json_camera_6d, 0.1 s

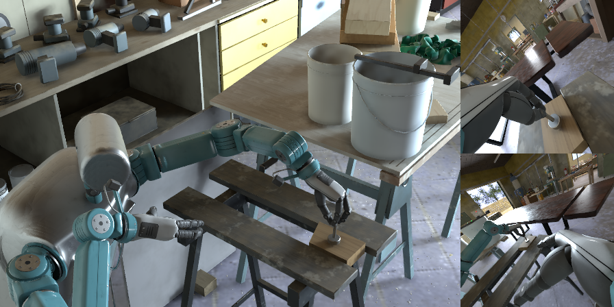R -125 149 1465, 29 -9 95, 92 29 -26, 96, tips 15 -12 123, 21 106 124, 4 106 125. L 267 174 1642, 17 88 44, -85 -10 52, 0, tips 16 -42 124, 21 -49 124, 4 -56 126. Camera 1899, -4 -85 -52
{"right": {"position": [-0.125, 0.149, 1.465], "rotation": [0.254, -0.952, -0.171, 0.922, 0.292, -0.255], "gripper": 0.096, "thumb": [0.015, -0.012, 0.123], "index": [0.021, 0.106, 0.124], "middle": [0.004, 0.106, 0.125]}, "left": {"position": [0.267, 0.174, 1.642], "rotation": [-0.503, 0.466, -0.728, -0.847, -0.097, 0.523], "gripper": 0.000, "thumb": [0.016, -0.042, 0.124], "index": [0.021, -0.049, 0.124], "middle": [0.004, -0.056, 0.126]}}

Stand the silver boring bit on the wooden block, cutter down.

{"right": {"position": [-0.125, 0.149, 1.465], "rotation": [0.254, -0.952, -0.171, 0.922, 0.292, -0.255], "gripper": 0.096, "thumb": [0.015, -0.012, 0.123], "index": [0.021, 0.106, 0.124], "middle": [0.004, 0.106, 0.125]}, "left": {"position": [0.267, 0.174, 1.642], "rotation": [-0.503, 0.466, -0.728, -0.847, -0.097, 0.523], "gripper": 0.016, "thumb": [0.015, -0.028, 0.125], "index": [0.022, -0.066, 0.126], "middle": [0.004, -0.066, 0.126]}}
